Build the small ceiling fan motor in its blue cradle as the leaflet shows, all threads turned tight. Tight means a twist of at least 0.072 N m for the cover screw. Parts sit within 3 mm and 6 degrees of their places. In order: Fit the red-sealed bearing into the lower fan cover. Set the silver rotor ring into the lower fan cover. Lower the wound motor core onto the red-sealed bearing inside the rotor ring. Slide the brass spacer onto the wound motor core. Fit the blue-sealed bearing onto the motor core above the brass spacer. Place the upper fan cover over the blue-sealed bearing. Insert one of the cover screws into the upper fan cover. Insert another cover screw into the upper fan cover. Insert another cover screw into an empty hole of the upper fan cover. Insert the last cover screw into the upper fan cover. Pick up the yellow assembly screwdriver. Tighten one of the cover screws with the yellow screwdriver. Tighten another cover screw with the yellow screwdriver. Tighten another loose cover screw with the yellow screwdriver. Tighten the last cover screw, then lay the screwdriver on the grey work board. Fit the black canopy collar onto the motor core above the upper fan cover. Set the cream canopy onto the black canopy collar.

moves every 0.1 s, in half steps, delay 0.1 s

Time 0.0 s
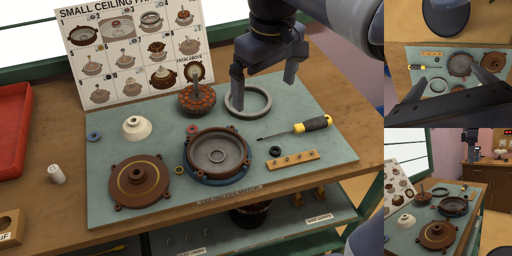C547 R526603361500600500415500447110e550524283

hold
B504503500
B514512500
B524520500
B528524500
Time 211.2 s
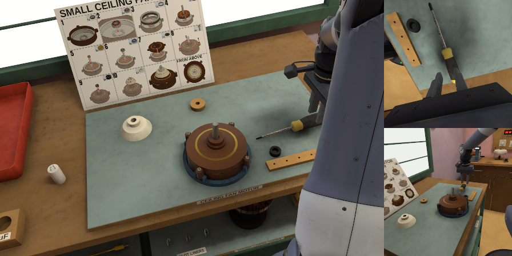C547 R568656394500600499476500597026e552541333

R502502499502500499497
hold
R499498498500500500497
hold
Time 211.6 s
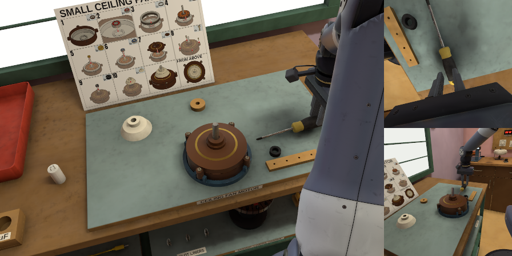C547 R569656394500600500476500597020e552541333

R500500500500500500497
hold
R499498498500500500497
hold
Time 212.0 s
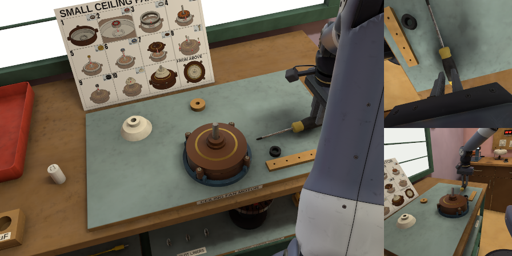C547 R569656394500600500476500597014e552541333

R499498498500500500497
R502500499
R502500499500500500497
hold
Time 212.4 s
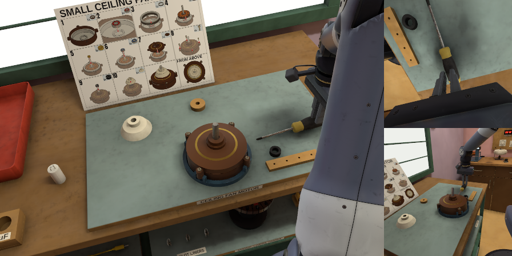C547 R569656394500600500476500597006e552541333

R499498498500500500497
hold
hold
R500488500
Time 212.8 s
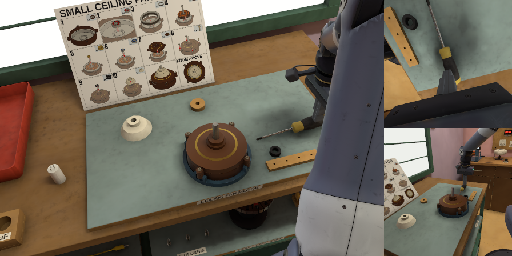C547 R569656394500600500476500597000e552541333

R499472498500498500540
R488460491500482500540
R472458480500460500540
R462474471500444500536
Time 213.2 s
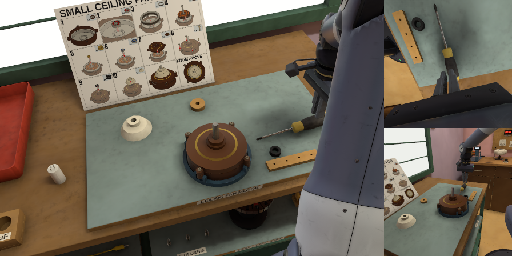C547 R566649392500600500462500593017e550537328

R454494467500434500500
R452508466500430500500
R452512466500428500500
R453512465500428500500
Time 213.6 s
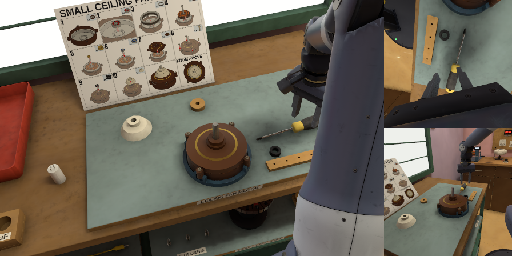C547 R556649385500600500421500562044e545534322

R452512466500428500500
R452512466500428500500
R453514465500430500500
R458528469498436501500
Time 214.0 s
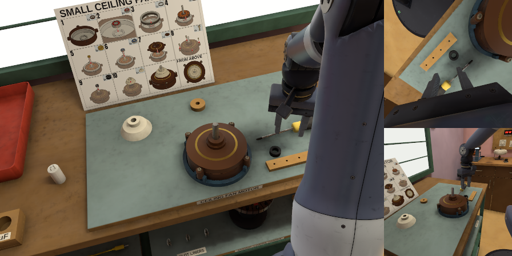C547 R545652377500600500401500512044e541532319

R464548475498446501500
R476554484500466500500
R490546492500486500500
R499526498
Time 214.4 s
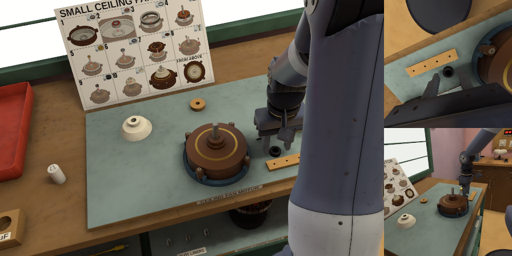C547 R540662374500600500401500485044e539535325

R500510500
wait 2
R502498499
R503498501500500500460
R500498500500500500460
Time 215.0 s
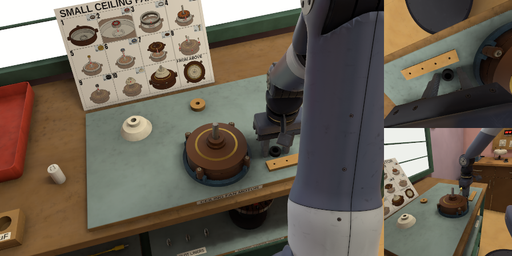C547 R540664374500600500401500485044e539535326

R500498500500500500460
R500498500500500500467
hold
hold
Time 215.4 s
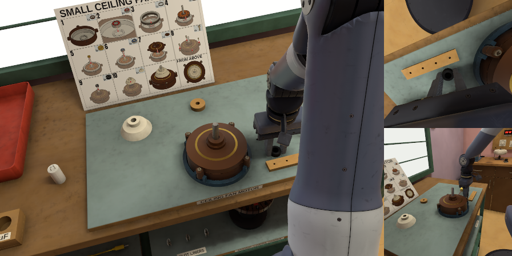C547 R540663374500600500401500485026e539535326

R501498497
R501484497
R500464500
R500440500
R495422499
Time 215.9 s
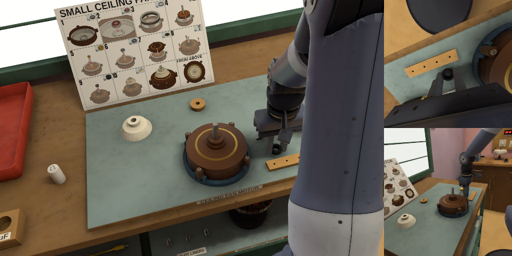C547 R540658374500600500401500485026e539532320

R475414497
R451420496500500500500
R432432496
R421442493
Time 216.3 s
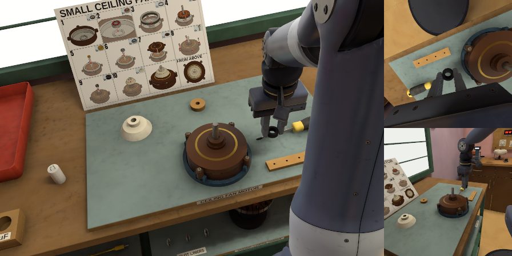C547 R533641373500600500401500485026e536528307

R415448495
R415454495
R415462495
R421474496
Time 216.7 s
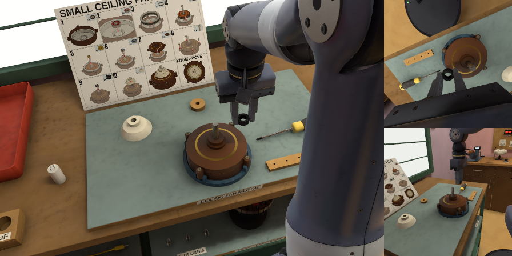C547 R514630372501600500401501485026e532527303

R444496496
R468514498
R488514500
R498504501501500502500
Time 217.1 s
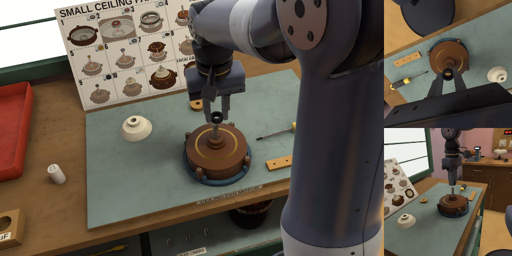C547 R503630372501600500401500485026e529527304

hold
hold
R502510499
R502520499
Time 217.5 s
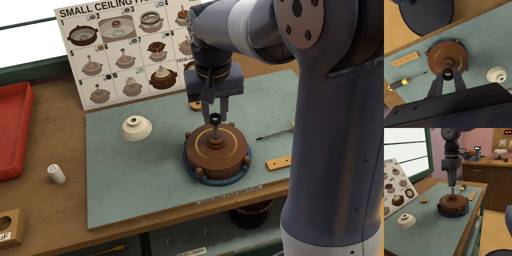C547 R503630372500600500401500485026e529527305

R500528500
R500532500
R500538500
R502540499
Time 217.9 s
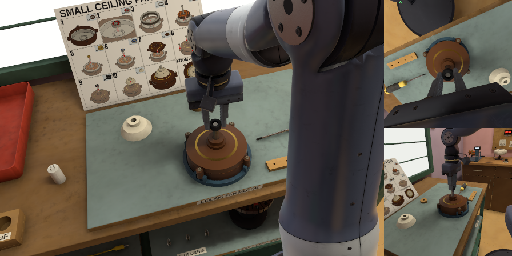C547 R503637372500600500401500485026e528529308

R502536499
R503526501
R502514499
hold
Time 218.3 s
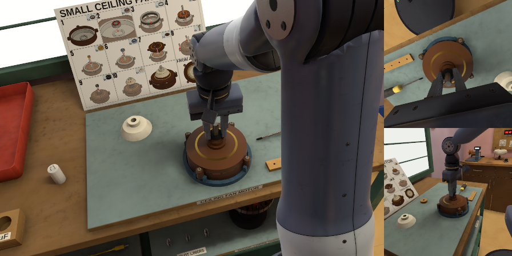C547 R503644372500600500401500485026e526530312

R500500500
hold
R500500500500500500511
hold
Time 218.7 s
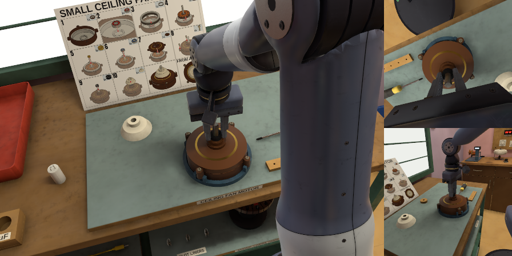C547 R503644372500600500401500485031e526530312

hold
hold
R502496499
R502480499
R500460500
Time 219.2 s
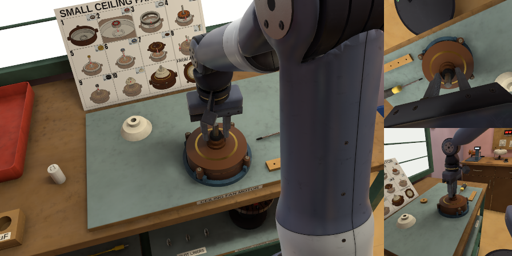C547 R503643372500600500401500485037e527530311

R497436502
R489424504500500500515
R460450519
R428488536
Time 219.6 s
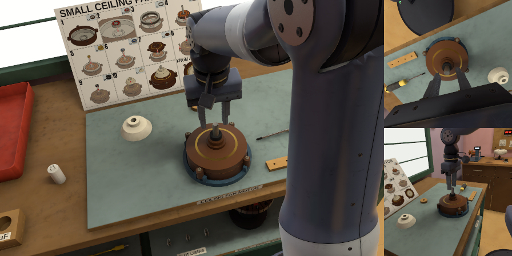C547 R501630373500600501401500485048e528528306

R410520544
R408530545
R410534544
R412534543
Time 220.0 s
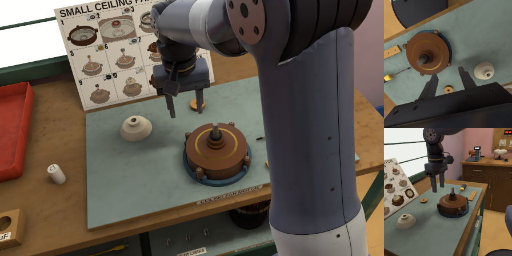C547 R482634383501600500401501485052e516535320

R412534543
R412534543
R412534543
R416536543
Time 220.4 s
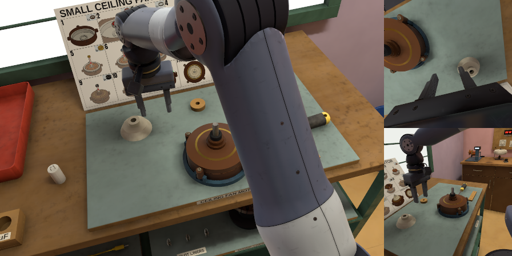C547 R462641393501600500401501485052e504547332

R430548535
R446560527
R471556515
R491544505
